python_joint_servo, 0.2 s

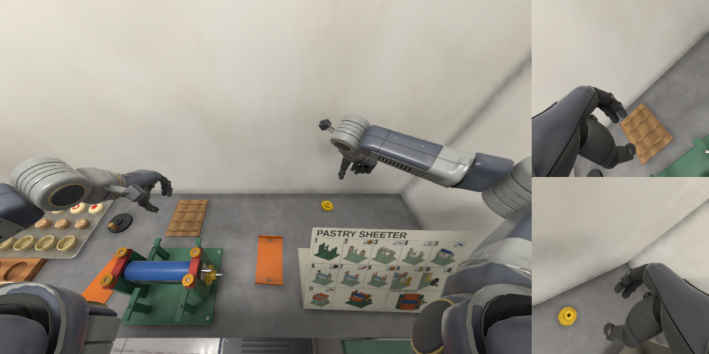R joints 44 93 -92 94 57 -100 107, 531 -285 1081, 0 0 -100, 49 -87 0, 48, tips 15 15 124, 24 79 126, 6 78 126, -10 40 66, -22 39 60. L joints 94 97 -88 124 82 -53 25, 402 304 1102, 0 0 -100, -98 18 0, 40, tips 15 -19 125, 24 -75 126, 6 -75 125, -10 -40 66, -21 -39 60. Torso joints 668. Base. Head 0 48. Camera 112 1 1528, 67 0 -75, 0 -100 0
right.servo_j([0.776, 1.615, -1.613, 1.641, 0.997, -1.741, 1.876])
right.gripper.move(0.048)
right.move_thumb(0.015, 0.015, 0.124)
right.move_index(0.024, 0.079, 0.126)
right.move_middle(0.006, 0.078, 0.126)
right.move_ring(-0.010, 0.040, 0.066)
right.move_little(-0.022, 0.039, 0.060)
left.servo_j([1.639, 1.688, -1.535, 2.162, 1.430, -0.931, 0.435])
left.gripper.move(0.040)
left.move_thumb(0.015, -0.019, 0.125)
left.move_index(0.024, -0.075, 0.126)
left.move_middle(0.006, -0.075, 0.125)
left.move_ring(-0.010, -0.040, 0.066)
left.move_little(-0.021, -0.039, 0.060)
torso.move(0.668)
base.move(0.000, 0.000, 0.000)
head.move(0.002, 0.839)

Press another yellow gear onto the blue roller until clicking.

right.servo_j([0.766, 1.505, -1.725, 1.625, 0.889, -1.657, 1.943])
right.move_thumb(0.015, 0.016, 0.124)
right.move_little(-0.021, 0.039, 0.060)
left.servo_j([1.638, 1.681, -1.547, 2.163, 1.416, -0.925, 0.438])
left.move_ring(-0.010, -0.040, 0.065)
left.move_little(-0.021, -0.039, 0.059)
torso.move(0.672)
